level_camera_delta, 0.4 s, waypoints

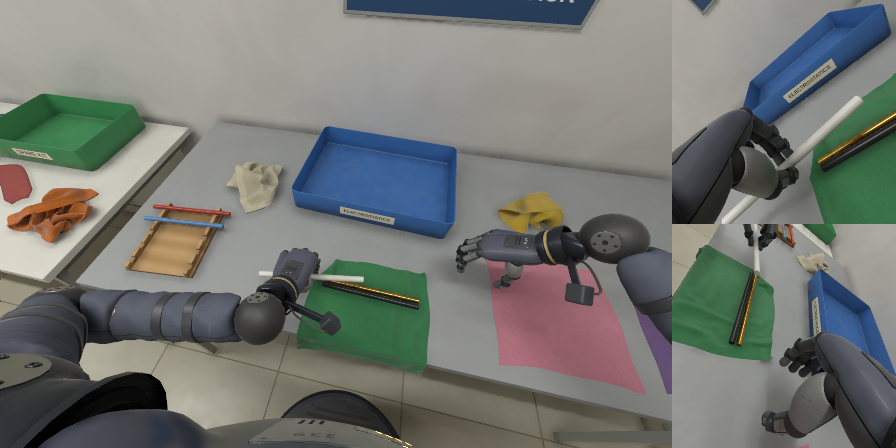R 306 520 269, 0 100 0, -84 0 54, 60, tips 15 9 124, 21 84 125, 4 84 125, -13 84 121, -28 87 109. L -56 556 285, 8 95 29, -26 30 -92, 8, tips 15 -33 124, 20 -57 125, 4 -55 125, -13 -51 122, -28 -53 109. Base. Head 10 52. Camera 642, 0 79 61, 100 0 0

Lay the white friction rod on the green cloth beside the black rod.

R500500500500500500501t500500500i500500500m500500500r500500500l500500500 L601514478511502497492t499483494i500511496m499503499r501502499 B500500500 E500500
